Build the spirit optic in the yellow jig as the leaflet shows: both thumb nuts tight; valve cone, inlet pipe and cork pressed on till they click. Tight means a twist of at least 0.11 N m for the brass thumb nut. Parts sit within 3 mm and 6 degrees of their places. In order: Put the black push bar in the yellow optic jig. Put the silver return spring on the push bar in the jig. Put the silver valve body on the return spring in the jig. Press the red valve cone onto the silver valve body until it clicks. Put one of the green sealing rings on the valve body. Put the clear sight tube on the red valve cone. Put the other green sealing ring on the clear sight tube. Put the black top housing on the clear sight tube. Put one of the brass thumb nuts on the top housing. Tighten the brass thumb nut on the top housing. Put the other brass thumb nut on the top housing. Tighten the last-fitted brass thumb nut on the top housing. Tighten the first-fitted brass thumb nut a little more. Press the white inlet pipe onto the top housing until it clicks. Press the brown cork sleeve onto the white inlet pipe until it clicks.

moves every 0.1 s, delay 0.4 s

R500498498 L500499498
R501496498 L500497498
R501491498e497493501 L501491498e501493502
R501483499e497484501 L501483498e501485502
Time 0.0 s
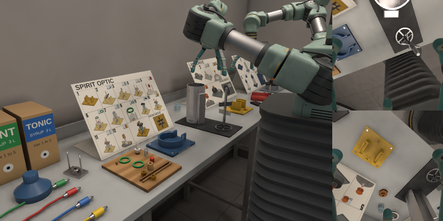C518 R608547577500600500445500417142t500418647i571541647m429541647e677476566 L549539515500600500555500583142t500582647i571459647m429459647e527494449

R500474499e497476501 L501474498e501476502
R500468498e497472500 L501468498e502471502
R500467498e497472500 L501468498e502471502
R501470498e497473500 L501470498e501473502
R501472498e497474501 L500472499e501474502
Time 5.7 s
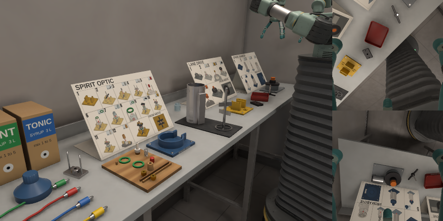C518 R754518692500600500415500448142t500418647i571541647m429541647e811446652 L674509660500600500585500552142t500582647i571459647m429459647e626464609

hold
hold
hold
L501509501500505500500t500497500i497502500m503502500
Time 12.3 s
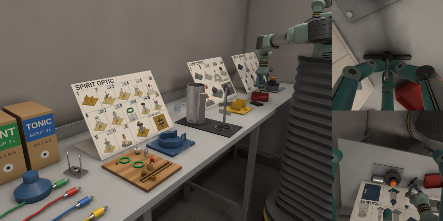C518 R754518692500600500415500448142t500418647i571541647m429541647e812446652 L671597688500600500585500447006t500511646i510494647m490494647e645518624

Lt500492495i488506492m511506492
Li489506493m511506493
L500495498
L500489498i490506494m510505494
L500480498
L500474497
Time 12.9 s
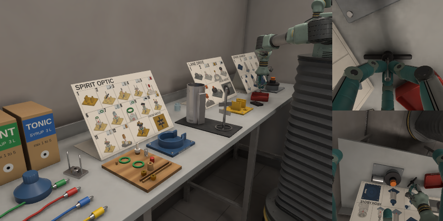C518 R754518692500600500415500448142t500418647i571541647m429541647e812446652 L671597688500600500585500447003t500510646i508495646m492495646e645518624

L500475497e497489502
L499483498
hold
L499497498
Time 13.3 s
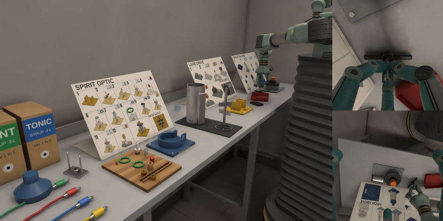C518 R754518692500600500415500448142t500418647i571541647m429541647e812446652 L672592688500600501585500447003t500510646i508496646m492495646e644515624

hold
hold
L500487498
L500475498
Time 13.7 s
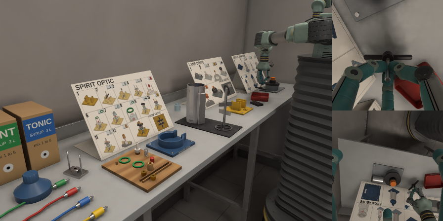C518 R754518692500600500415500448142t500418647i571541647m429541647e812446652 L671589688500600500585500447003t500510646i508496646m492495646e643513624

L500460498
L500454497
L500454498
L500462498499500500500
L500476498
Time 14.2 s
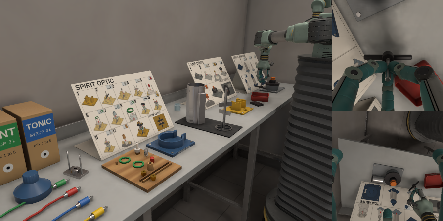C518 R754518692500600500415500448142t500418647i571541647m429541647e812446652 L671584688500600500585500447003t500510646i508496646m492495646e641508624

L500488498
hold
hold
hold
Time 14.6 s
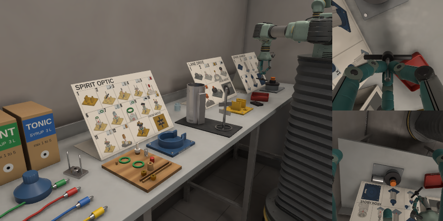C518 R754518692500600500415500448142t500418647i571541647m429541647e812446652 L672569688500600500585500447003t500510646i508496646m492495646e640499624

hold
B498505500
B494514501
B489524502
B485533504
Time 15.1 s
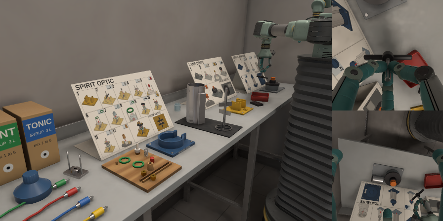C518 R754518692500600500415500448142t500418647i571541647m429541647e812446652 L671568688500600500585500447003t500510646i508496646m492495646e640499624

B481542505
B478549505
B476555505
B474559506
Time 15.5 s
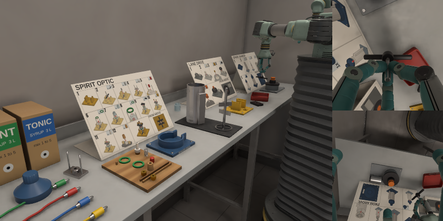C518 R748518685500600499415499448142t500418647i571541647m429541647e805446644 L665568680500600499585500447003t500510646i508496646m492495646e633498615

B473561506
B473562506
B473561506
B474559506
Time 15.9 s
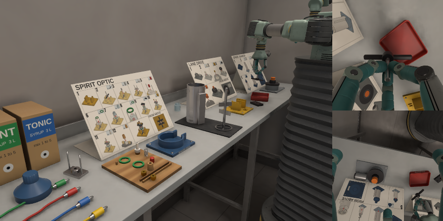C518 R731518663500600500416500446142t500418647i571541647m429541647e790446625 L649568657500600500586500449003t500510646i508496646m492495646e618498593

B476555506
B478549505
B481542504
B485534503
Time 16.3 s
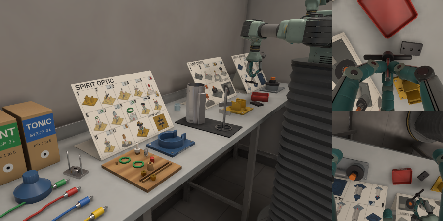C518 R715518643500600500417500445142t500418647i571541647m429541647e772446603 L633568635500600500587500450003t500510646i508496646m492495646e602499568

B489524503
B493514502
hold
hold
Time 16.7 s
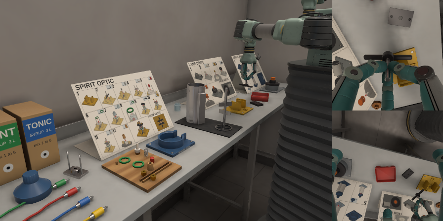C518 R701518624500600500417500444142t500418647i571541647m429541647e760446587 L619568615500600500587500451003t500510646i508496646m492495646e591499550

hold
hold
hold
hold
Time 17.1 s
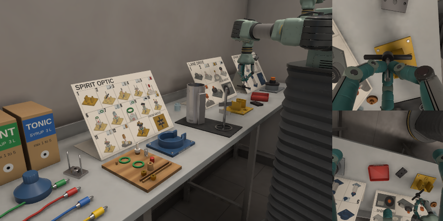C518 R697518619500600500418500443142t500418647i571541647m429541647e758446584 L615568610500600500588500452003t500510646i508496646m492495646e589499546

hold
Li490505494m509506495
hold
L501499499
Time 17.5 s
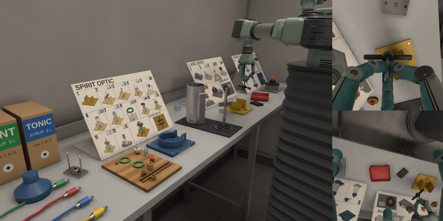C518 R698518620500600500418500443142t500418647i571541647m429541647e758446584 L616568611500600500588500452003t500510646i508496646m492495646e588499546

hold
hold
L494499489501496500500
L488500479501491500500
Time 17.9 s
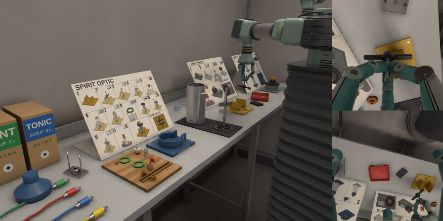C518 R698518620500600500418500443142t500418647i571541647m429541647e758446584 L616568611500600500588500452003t500510646i508495646m491496646e588499546

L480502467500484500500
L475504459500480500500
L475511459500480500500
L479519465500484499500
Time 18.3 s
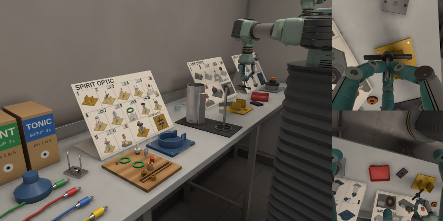C518 R698518620500600500418500443142t500418647i571541647m429541647e758446584 L614568608500600500590500456003t500510646i508495646m491496646e584498544

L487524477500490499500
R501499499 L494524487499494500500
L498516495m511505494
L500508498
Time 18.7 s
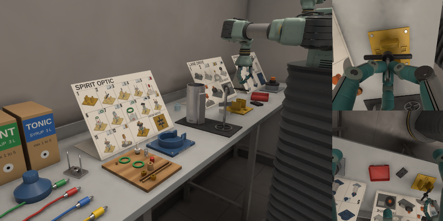C518 R698518620500600500418500443142t500418647i571541647m429541647e758446584 L607571597500600501597500475003t500510646i508495646m491496646e570500535

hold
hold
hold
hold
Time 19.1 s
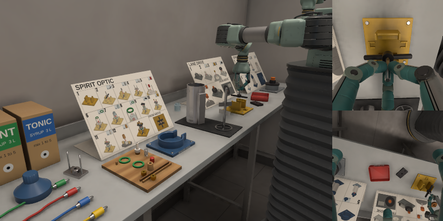C518 R698518620500600500418500443142t500418647i571541647m429541647e758446584 L604578593500600500598500482003t500510646i508495646m491495646e568505534

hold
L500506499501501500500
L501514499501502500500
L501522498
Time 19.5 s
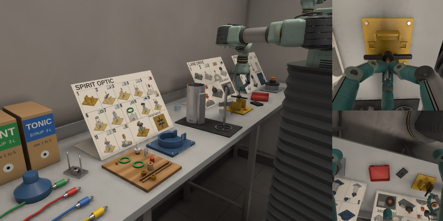C518 R698518620500600500418500443142t500418647i571541647m429541647e758446584 L604579593500600500598500482003t500510646i508495646m491495646e568505534

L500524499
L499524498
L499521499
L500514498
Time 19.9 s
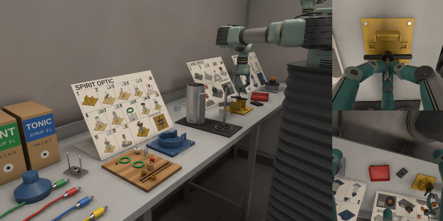C518 R698518620500600500418500443142t500418647i571541647m429541647e758446584 L605583593500600500598500480003t500510646i508495646m492495646e568508534

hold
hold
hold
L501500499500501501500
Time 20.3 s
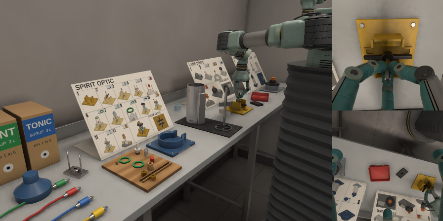C518 R698518620500600500418500443142t500418647i571541647m429541647e758446584 L604591593500600500598500480003t500510646i508495646m492495646e570513534

L502501500499501502500
L502504500
L501505499
L500506498
L499506498
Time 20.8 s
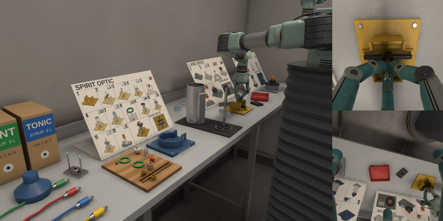C518 R698518620500600500418500443142t500418647i571541647m429541647e758446584 L605592593499600500598501480003t500510646i508495646m492495646e570513535

hold
hold
L500501498
hold
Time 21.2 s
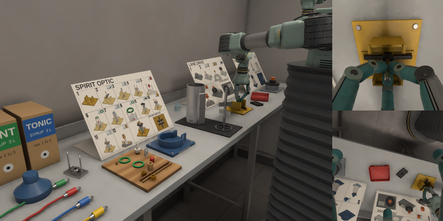C518 R698518620500600500418500443142t500418647i571541647m429541647e758446584 L605594593498600499598502479003t500510646i508495646m492495646e572515535

hold
L500498498
L500494498
L500491498e500500500
L499490498
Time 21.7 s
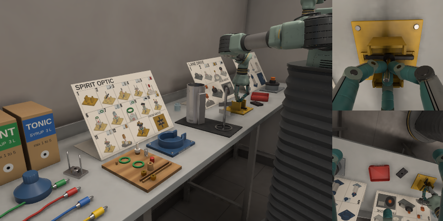C518 R698518620500600500418500443142t500418647i571541647m429541647e758446584 L605595593498600500598502479003t500509645i508495646m492495646e572515535

L500492498
hold
hold
hold
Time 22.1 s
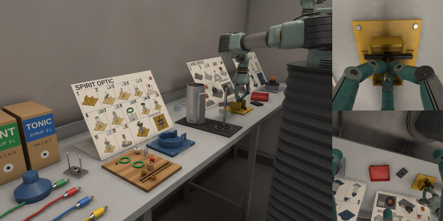C518 R698518620500600500418500443142t500418647i571541647m429541647e758446584 L605593593498600499598502479003t500509645i508495646m492495646e571514535

hold
L500501499501500501500
L500503498501500502500
L500504498501500502500
L500505498
L500505498
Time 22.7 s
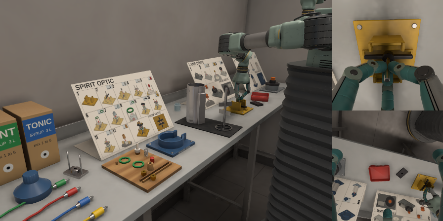C518 R698518620500600500418500443142t500418647i571541647m429541647e758446584 L605592593498600499598502479003t500509645i508495646m492495646e571514535

L500505498
hold
hold
hold
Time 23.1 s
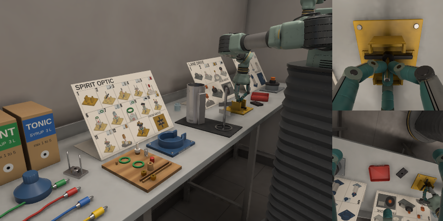C518 R698518620500600500418500443142t500418647i571541647m429541647e758446584 L605594593496600500598504479003t500509645i508495646m492495646e572515535

hold
Lt500497498i495503497m506503497
Lt500500501i499500500m501500500
Lt500501500i501499500m499499500
Lt500503500i502499500m497499500
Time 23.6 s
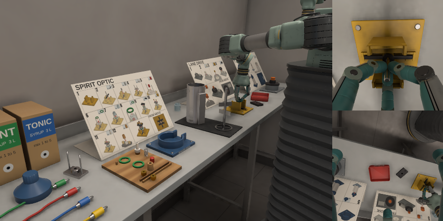C518 R698518620500600500418500443142t500418647i571541647m429541647e758446584 L605595593496600500598504479004t500510646i509495646m492495646e572516535

Lt500504499i503498499m497498499
Lt500506500i506497500m494497500
hold
Lt500504501
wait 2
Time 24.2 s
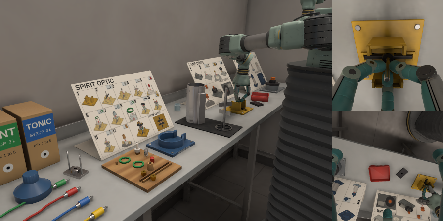C518 R698518620500600500418500443142t500418647i571541647m429541647e758446584 L605595593496600500598504479012t500514646i512493646m488493646e572516535

L499494499500500499500
L499484499500500497500
L499472499500500496500
L499462498
